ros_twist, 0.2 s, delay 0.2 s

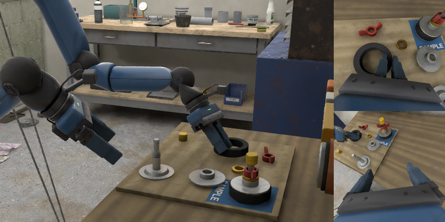R 479 -273 977, 63 35 -69, 44 -89 -5, 94. L 682 77 851, 60 -30 -74, -44 -90 0, 17. Camera 781 -1082 1331, -21 93 -31, 98 22 0

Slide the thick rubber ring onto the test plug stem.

right_twist: {linear: {x: 0.000, y: 0.000, z: 0.000}, angular: {x: 0.00, y: 0.00, z: 0.00}}
right_gripper: {position: 0.094}
left_twist: {linear: {x: -0.152, y: -0.120, z: 0.096}, angular: {x: 0.01, y: 0.03, z: -0.27}}
left_gripper: {position: 0.000}
